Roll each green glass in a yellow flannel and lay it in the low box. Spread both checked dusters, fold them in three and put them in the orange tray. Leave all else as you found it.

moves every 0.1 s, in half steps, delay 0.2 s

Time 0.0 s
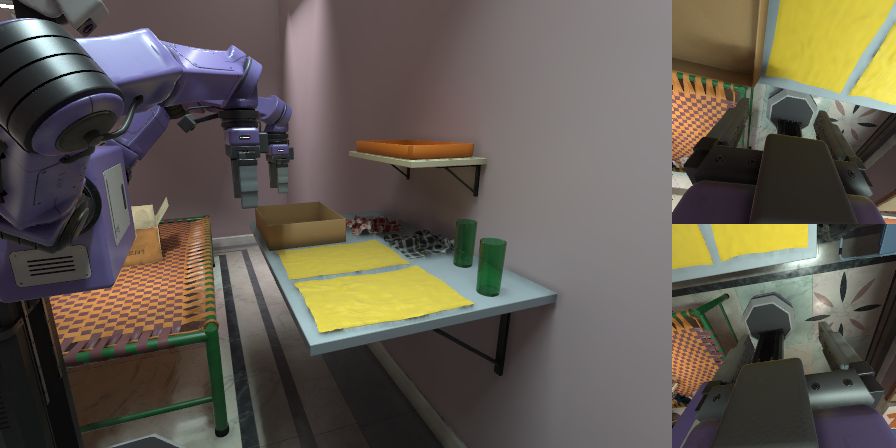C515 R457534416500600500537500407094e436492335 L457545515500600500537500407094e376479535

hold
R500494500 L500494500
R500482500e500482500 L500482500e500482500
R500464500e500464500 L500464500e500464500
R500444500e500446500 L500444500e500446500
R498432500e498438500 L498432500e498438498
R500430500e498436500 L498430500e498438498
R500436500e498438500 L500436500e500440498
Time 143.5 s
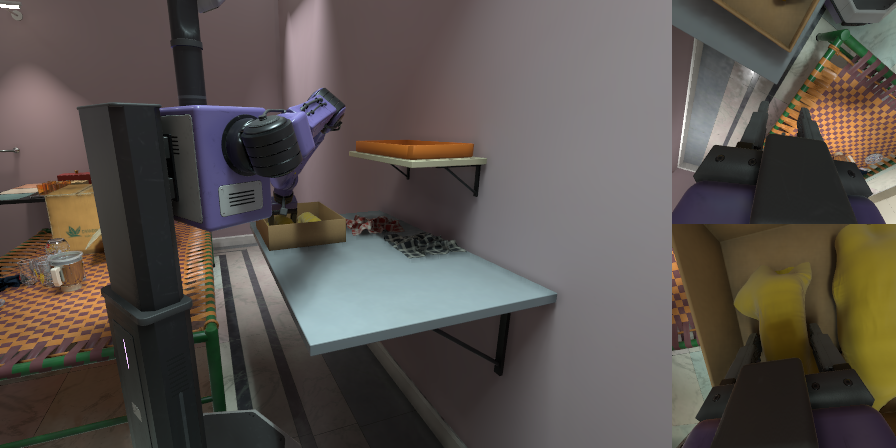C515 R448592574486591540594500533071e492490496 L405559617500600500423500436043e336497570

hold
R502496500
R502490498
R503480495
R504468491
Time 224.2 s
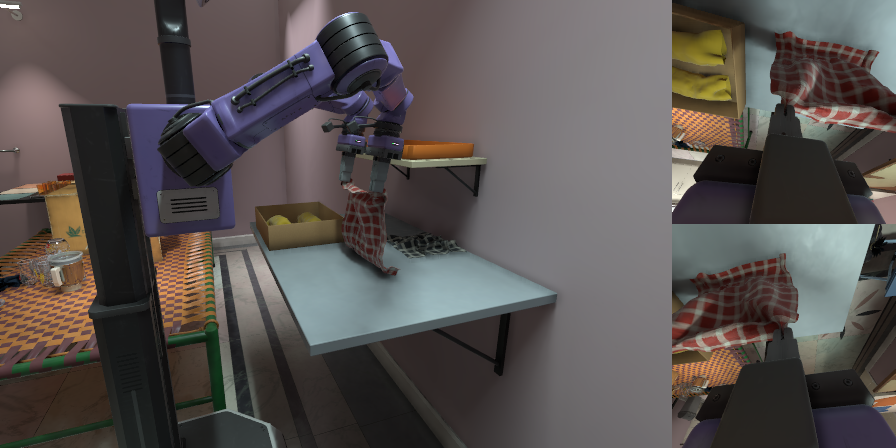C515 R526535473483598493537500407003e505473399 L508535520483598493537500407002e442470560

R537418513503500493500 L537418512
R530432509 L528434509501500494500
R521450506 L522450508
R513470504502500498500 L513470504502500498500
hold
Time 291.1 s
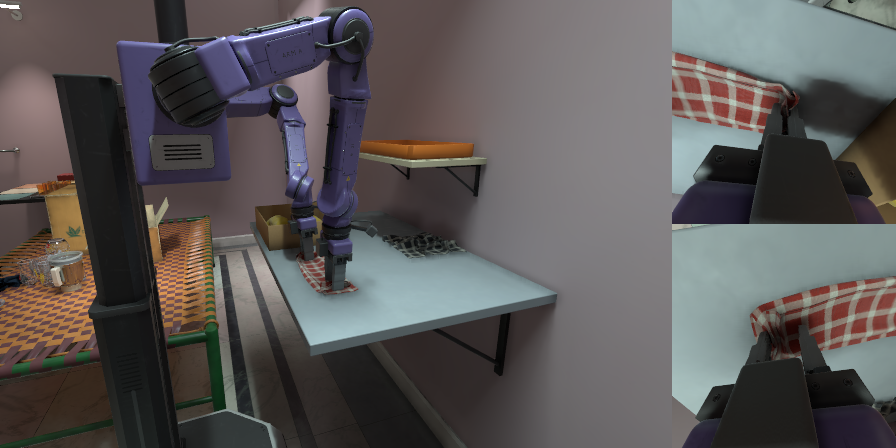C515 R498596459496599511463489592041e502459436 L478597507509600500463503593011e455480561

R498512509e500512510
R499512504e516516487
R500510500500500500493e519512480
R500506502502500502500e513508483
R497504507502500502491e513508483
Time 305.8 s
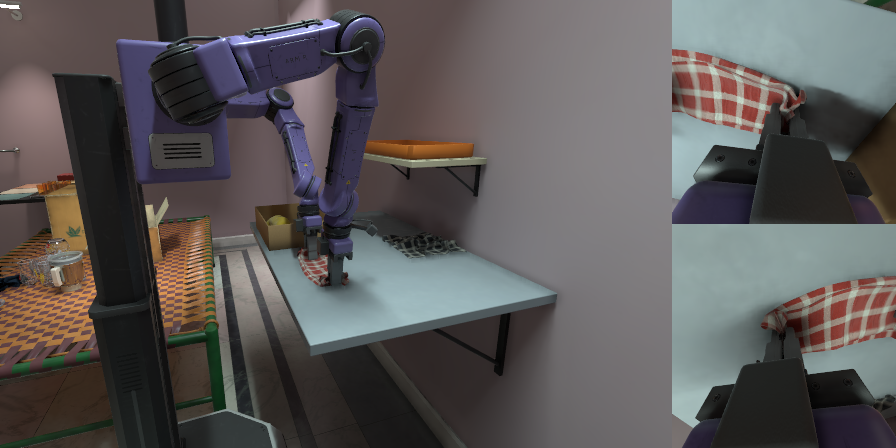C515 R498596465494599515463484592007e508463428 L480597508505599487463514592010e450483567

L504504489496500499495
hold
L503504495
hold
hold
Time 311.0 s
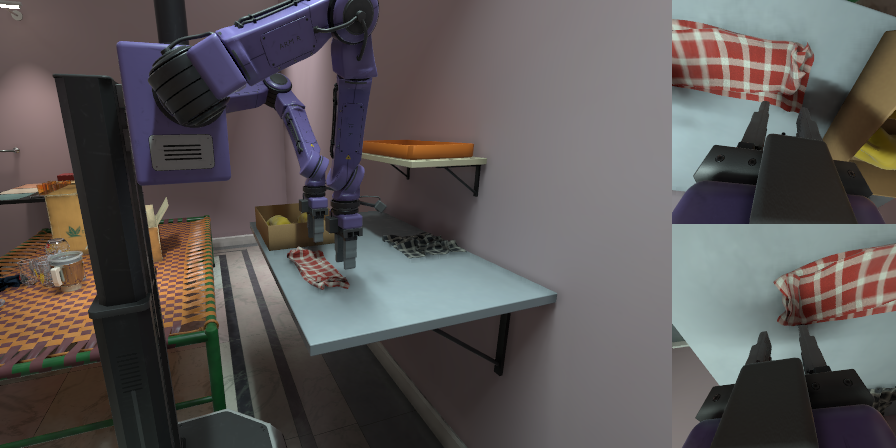C515 R505583460500600501463500593042e504452423 L483583513500600500463500593041e451471565

R479508506500500500473 L488514488500500500473
R458516514500500500460 L473526476500500500460
R442528515 L459544465
R443536513 L459554463
R455542508 L466554470
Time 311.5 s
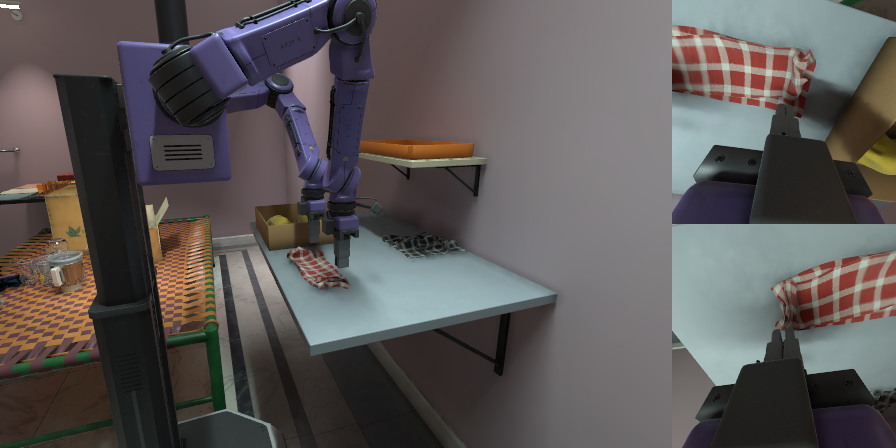C515 R500585461500600500463500593000e502452429 L480586510500600500463500593000e453473563

R470546503 L478550480
R484542501 L490538490e510532490
R494536501e500530524 L495528495
R501524496e511524502 L498516500
R504514491e516516487 L499510504
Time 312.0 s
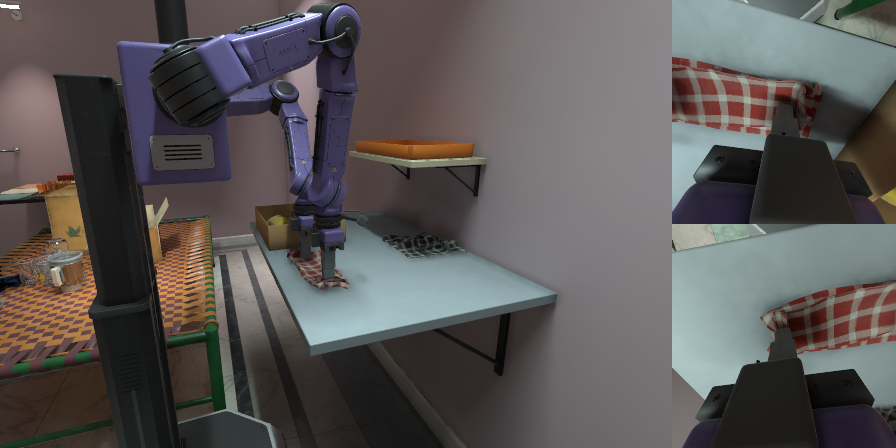C515 R494594462500600500463500593000e498457442 L476596506499600500463500593000e456479559

R507508482 L498504509
R508508478 L496502511
R512506475 L493500518
R511504473 L492500522
R511504472 L491500526
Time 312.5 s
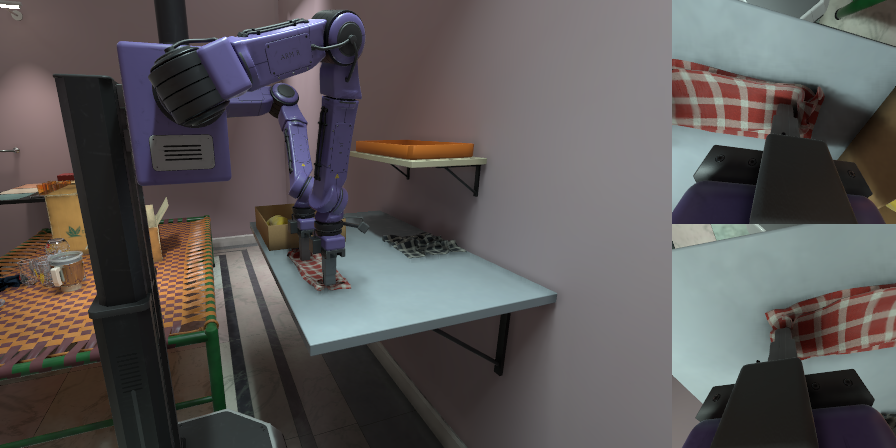C515 R495596459500600501463499593000e500459440 L475597507500600500463500593000e456480560

R511504472 L489500527
R511504472 L489500527
R513504471 L487500529
R511504472 L487500531
R511500472 L487498531e478494526
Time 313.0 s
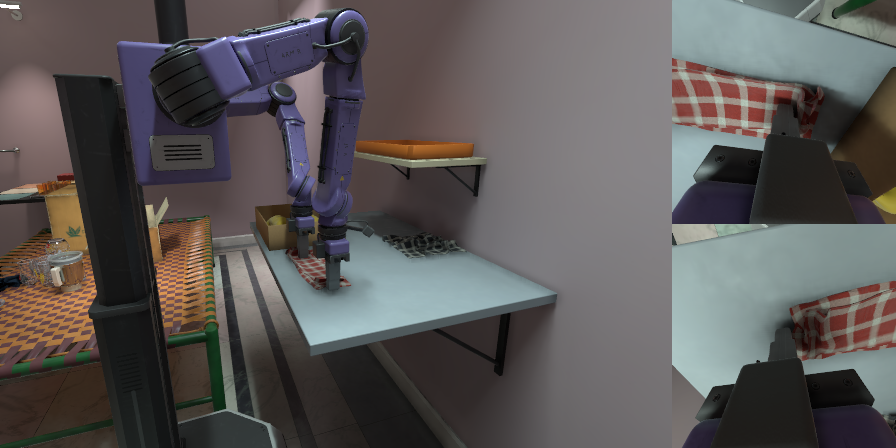C515 R498597453500600501463499593000e502459437 L473597513500600500463500593000e453478564

R509492474 L487490529e478490524
R510480476 L491480526e476484525
R507462482 L493462518
R502448489e467444510 L496450509
R499456496 L496456503
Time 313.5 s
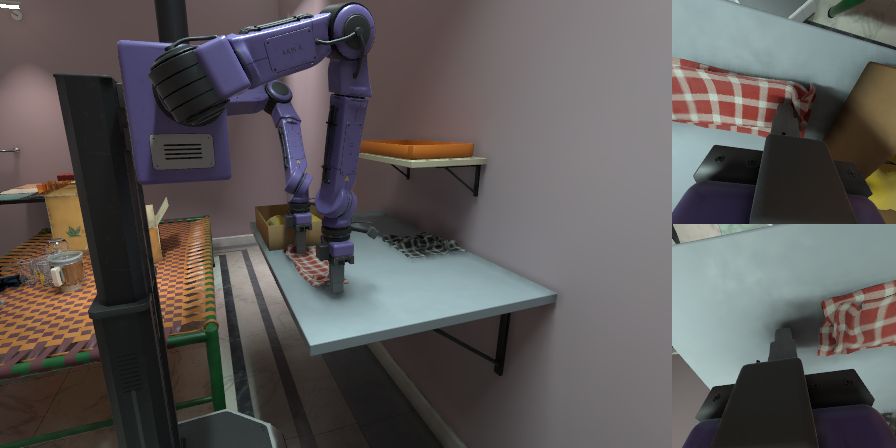C515 R500594448500600501463499593000e503457433 L471594518500600500463500593000e448476568

R498474500 L498474500
hold
hold
hold
hold
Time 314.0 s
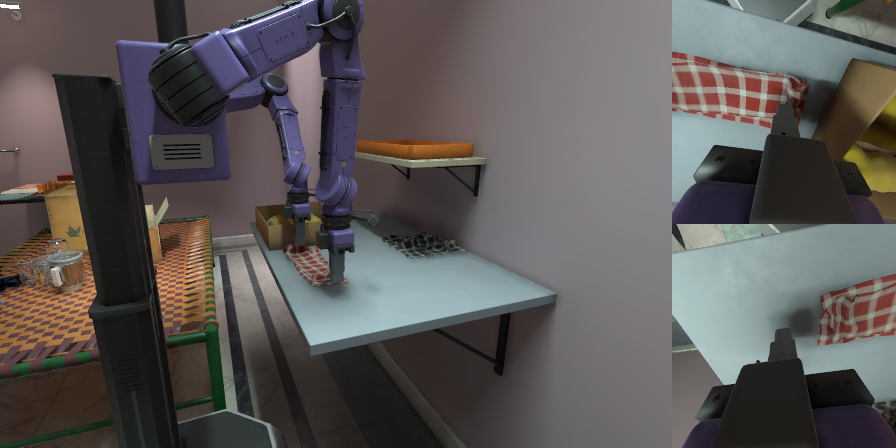C515 R500589448500600501463499593000e499451435 L471589519500600500463500593000e447471569

R489496527507500503500e514504477 L496502503511500504500
R476494555513500506500e517508472 L495506505520500509500
R467496585e511514492 L492514510520500509500
R463502594 L492522510
R464514590 L490528512
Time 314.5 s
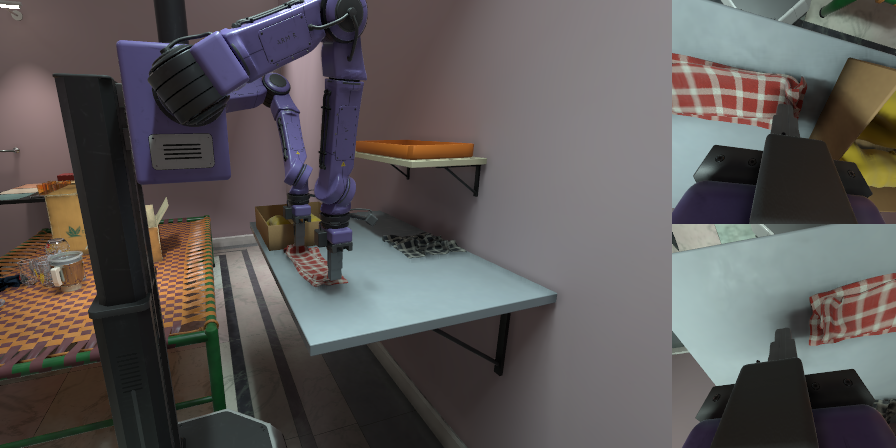C515 R497588455498600505463494593000e501452432 L470590519496600507463492593000e450471565

R469524575 L490530512
R479532549 L492530510
R490534524 L497526507
R497530507502500502500e501526518 L500520502
R502524500e509524502
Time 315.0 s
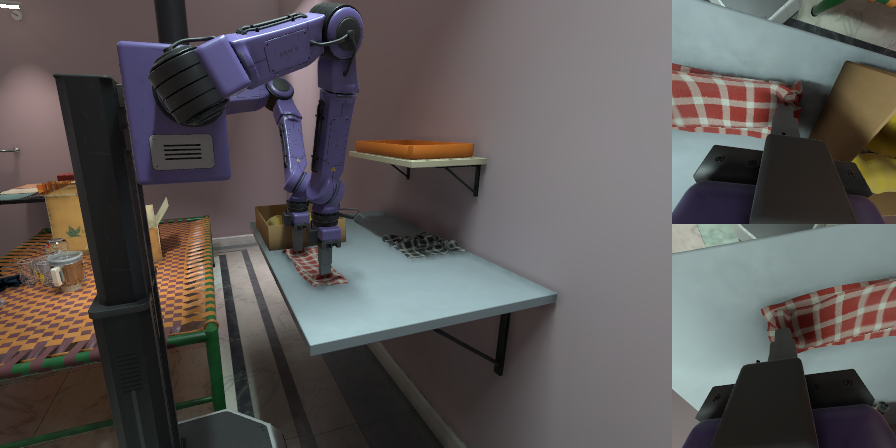C515 R491592468498600506463494593000e499456439 L468595522496599509463490592000e452474565

R505516493e516518487 L500506500
R506510487e517512481
R509504482e514506479 L500502500
R508502478e511502482
R510502478
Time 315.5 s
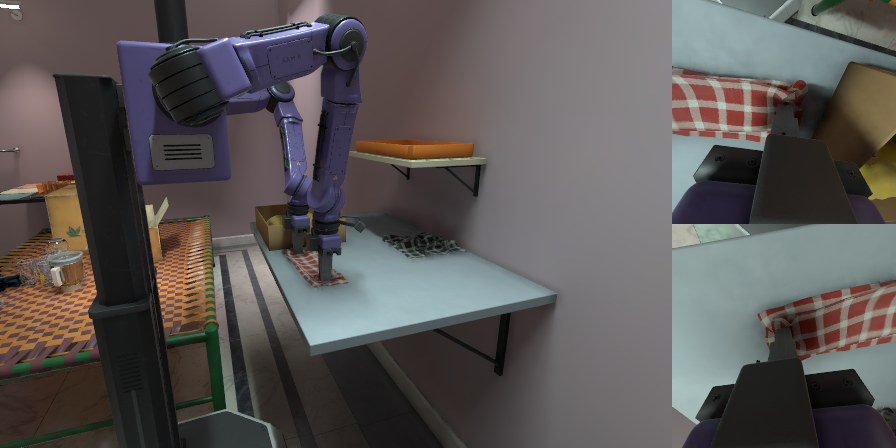C515 R492596467497600507463493592000e501461439 L468597522496599509463490592000e452476564

R508502478
R509502480
R507502480
R501502484 L495502497
R491502483 L490502492
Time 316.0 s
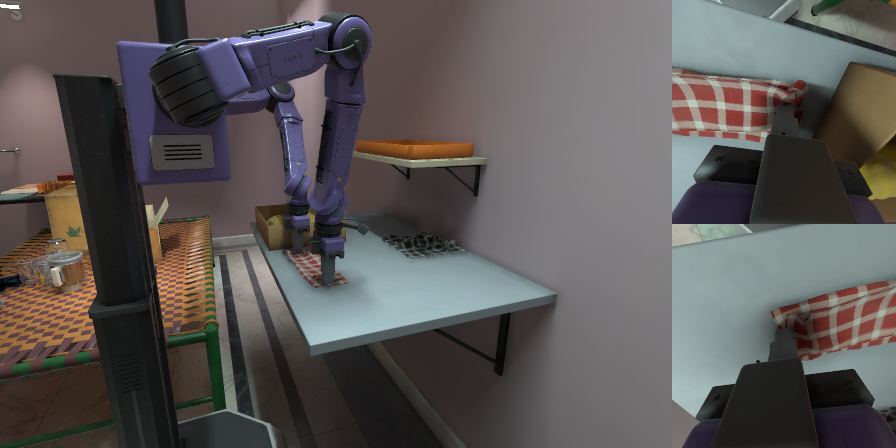C515 R494597463497600507463492592000e503461437 L468597522496599509463490592000e452476564

R480502481 L483502483
R469500475 L473500476e505506495
R462500468 L466502470e508510490
R457500463 L461502465e512510486
R454500462 L459502463e513510483
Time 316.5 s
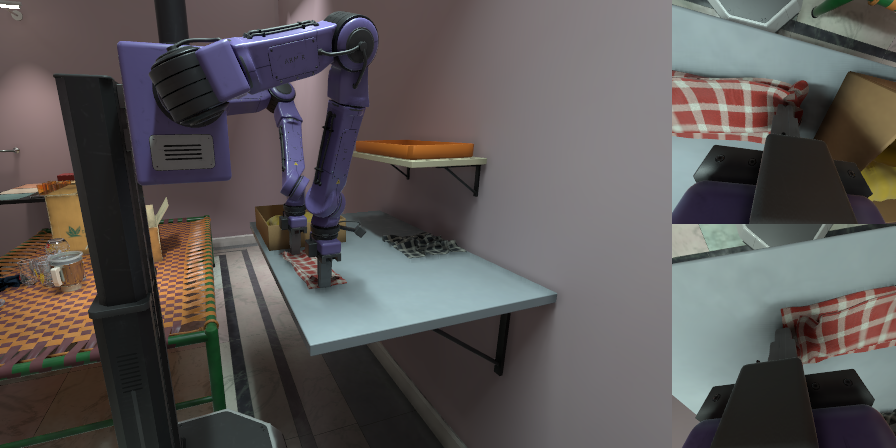C515 R491597459497600507463493592000e505462433 L466597519496599509463490592000e453476563

R450500458 L458500461e513512483
R450500460 L456502459500500500500e515516481
R450500458 L456502459e516514479
R452500462 L458502461e516514479
R455500464 L461500465e513516481
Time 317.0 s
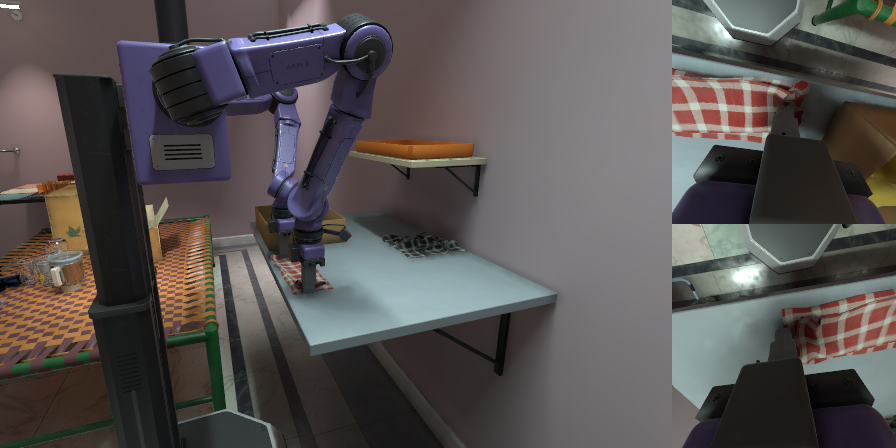C515 R480597450497600507463493592000e511468420 L457597511496599510463489592000e456478560

R462498470 L468500469
R471500477 L476502478
R483500485 L483500487
R493498493
R497488496 L498488498
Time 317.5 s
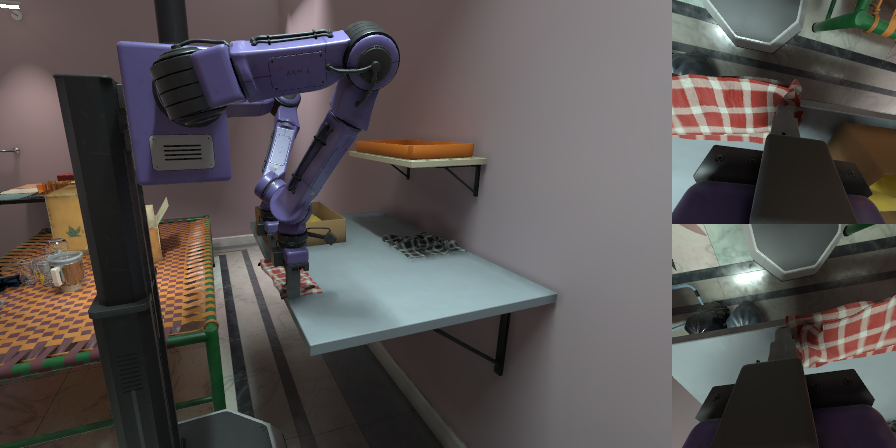C515 R473597444497600507463493592000e513472414 L451597505496599510463490592000e458480557

R500474498 L500476500
R498454498 L498454500
R496442499 L496442499
R496452499 L496452499
L498472498
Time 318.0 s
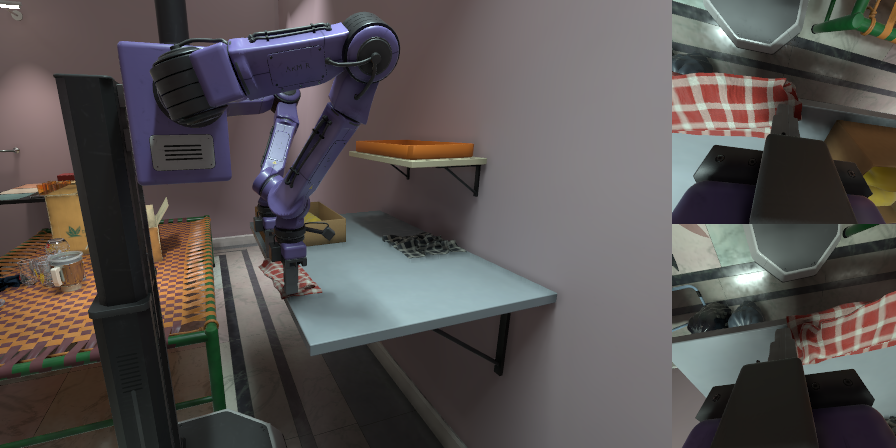C515 R472591444497600507463493592000e512466413 L450591505496599509463490592000e457475557

hold
R500500500500500500500
hold
R500500500
R501500518495500497500
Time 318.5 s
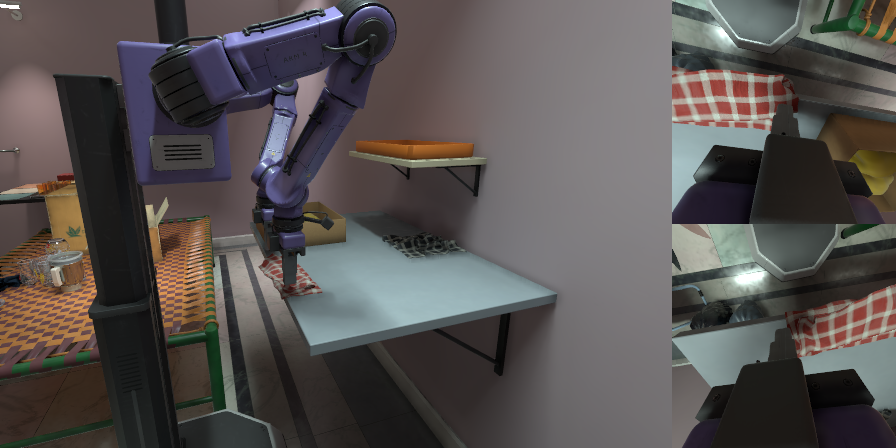C515 R472588444497600507463493592000e511462413 L450588505496599509463490592000e456472557

R504502552489500494500
R505510582487500494500
R502520599
R498530588
R497536562
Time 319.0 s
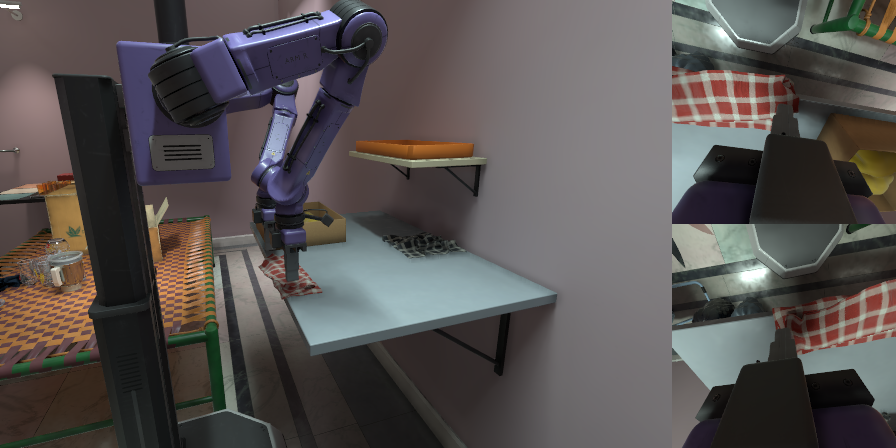C515 R473589452500600501463499593000e508461423 L450588505496599510463490592000e457472557

R500538533500500500500
R500534512
R501526504
hold
R494506499
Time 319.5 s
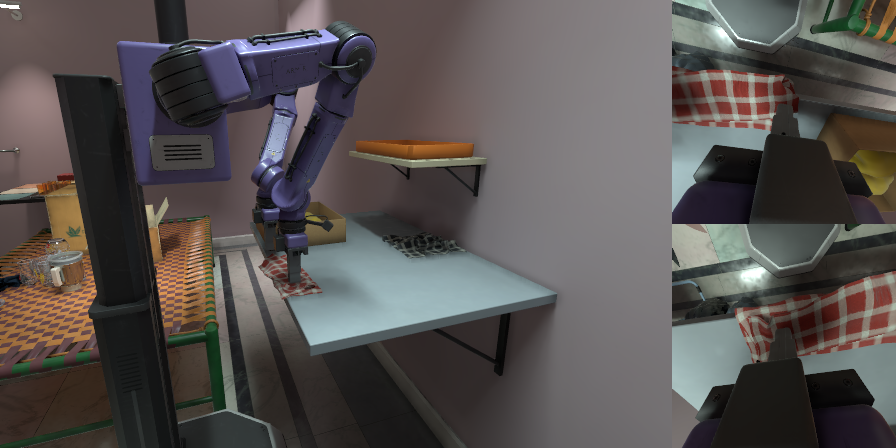C515 R472596462500600500463500593000e505466436 L450588505496599510463490592000e456472557

R489502494
R482500491
R478500490e505512495
R476500490
R478500492
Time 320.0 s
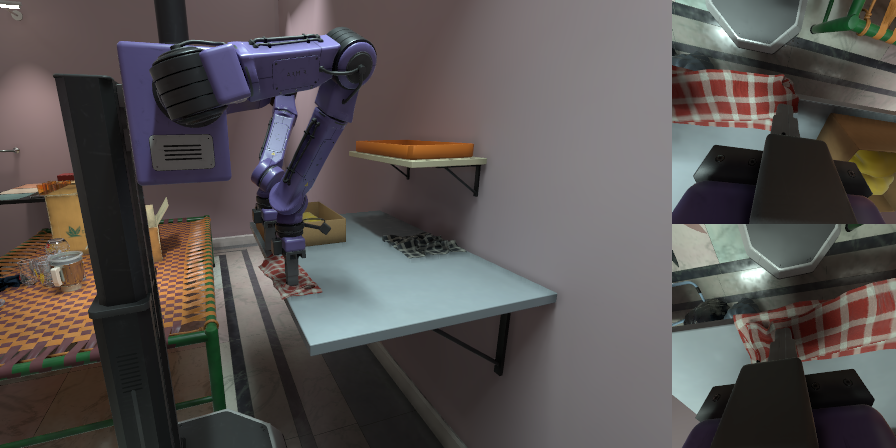C515 R470597461500600500463500593000e505469437 L450588505496599509463490592000e456472557

R482500493
R489498496
R496490499
R500474498
R501456496
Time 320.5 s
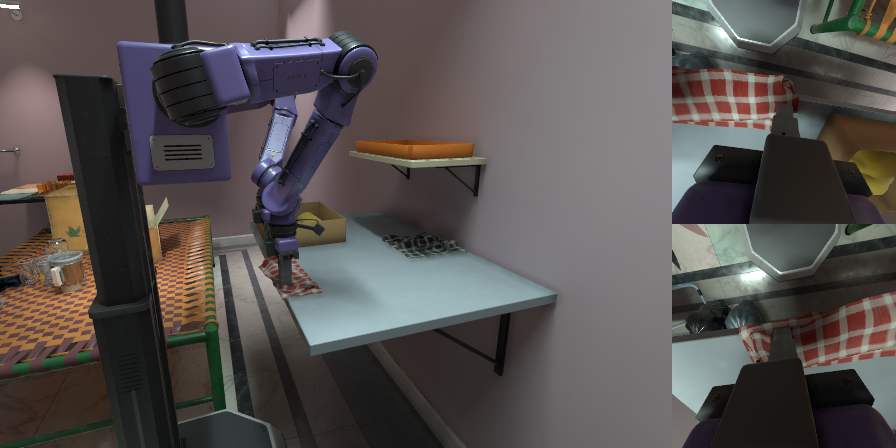C515 R467597460500600500463500593000e506471436 L450588505496599509463490592000e456472557

R502440487
R501444486
R500462488
hold
hold
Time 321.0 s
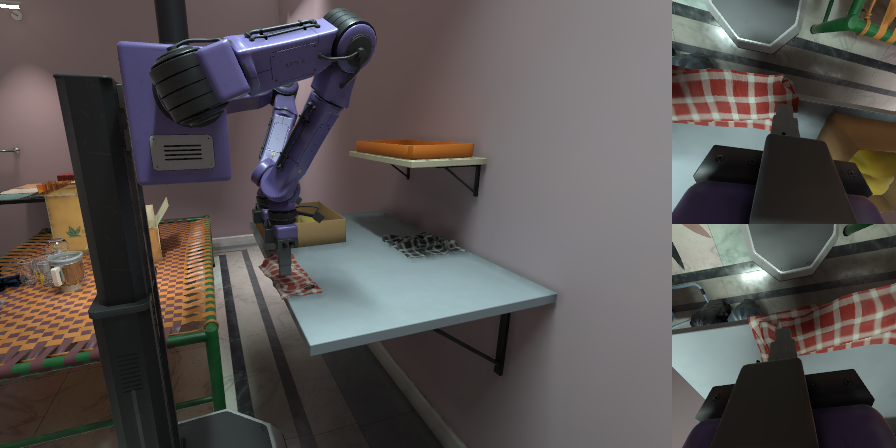C515 R467588458500600500463500593000e504462434 L450588505496599509463490592000e456472557

hold
R518514511
R532530519
R539544521
R532550519e512544508
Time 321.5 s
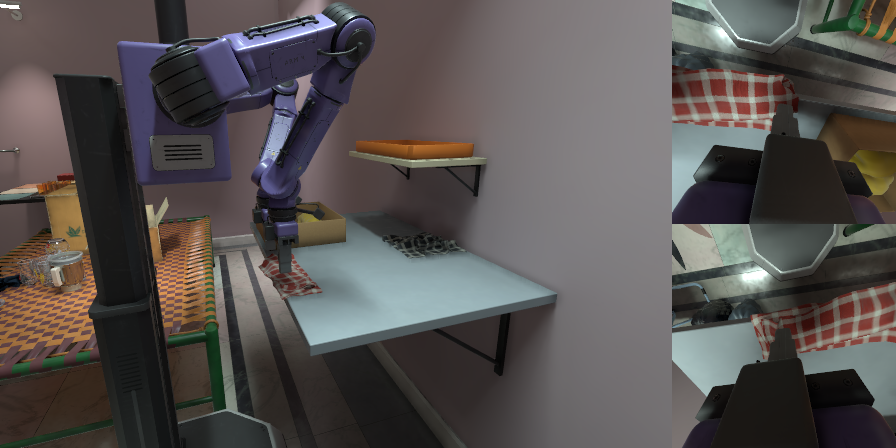C515 R469588459500600500463500593000e504461434 L450588505496599509463490592000e456472557

R520546510
R509538504
R502524500
R498514498
R491506498
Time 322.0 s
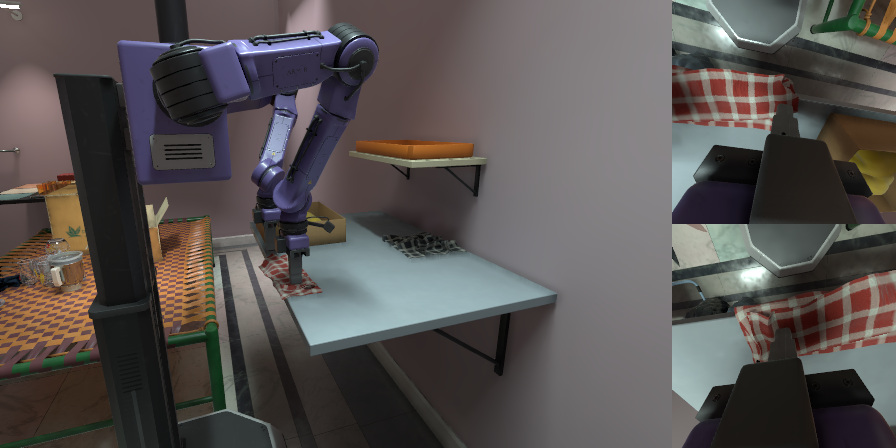C515 R473597461500600500463500593000e506469435 L450588505496599509463490592000e457472557

R485502495
R476500492
R474500491
R476502490
R480502491
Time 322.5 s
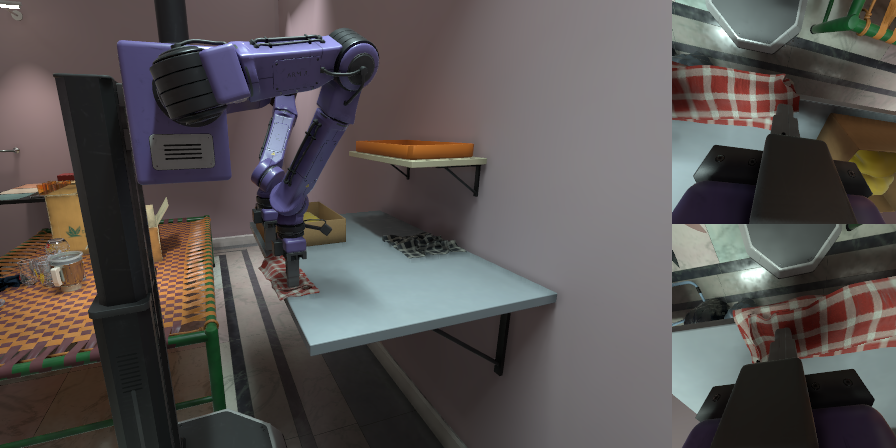C515 R471597460500600500463500593000e506470435 L450588505496599509463490592000e457472557

R487500494
R493496495
R497484496
R500466498
R499446496
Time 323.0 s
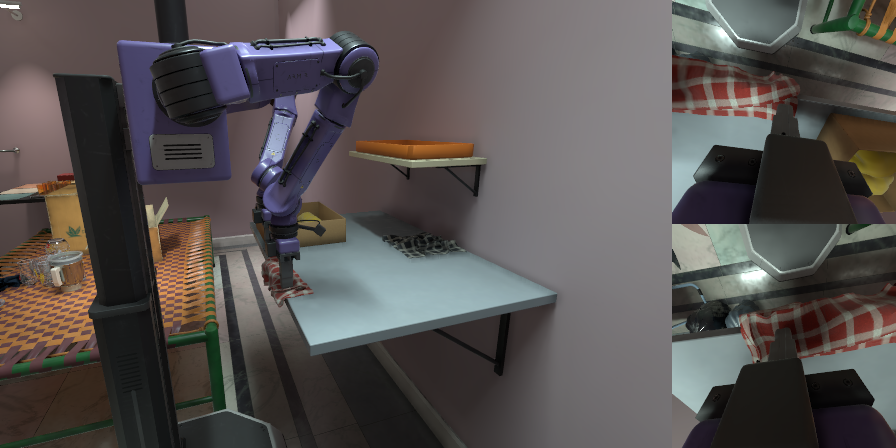C515 R468597459500600500463500593000e506471436 L450588505496599509463490592000e457472557

R497434492
R499448492
R499470496
hold
R500498500
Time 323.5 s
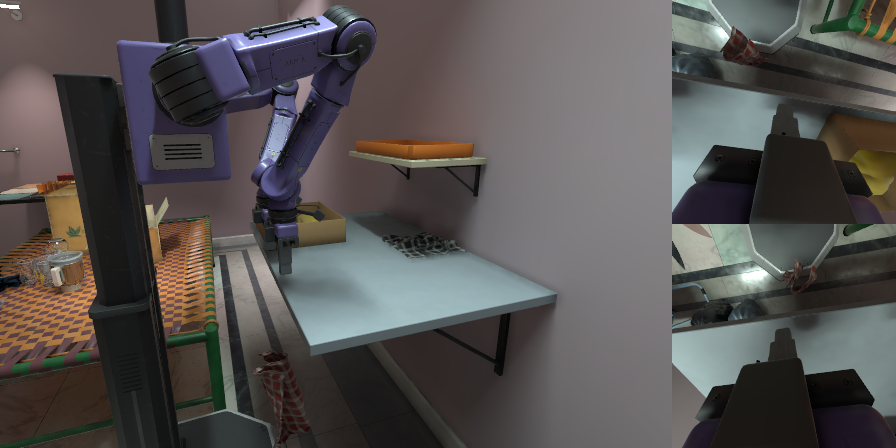C515 R468587458500600500463500593000e504460433 L450588505496599509463490592000e457472557

L500500500
hold
hold
hold
hold
